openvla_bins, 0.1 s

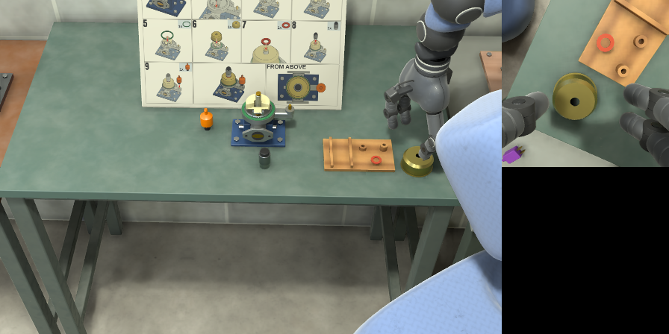R 318 -65 1359, 0 64 77, -40 -70 58, 70, tips 0 -47 177, 15 46 178, -15 46 178. Base. Camera 1070, -1 -66 -75

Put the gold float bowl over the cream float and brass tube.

131 132 131 127 130 129 117 128 128 128 128 128 128 128 128 128 128 128 128
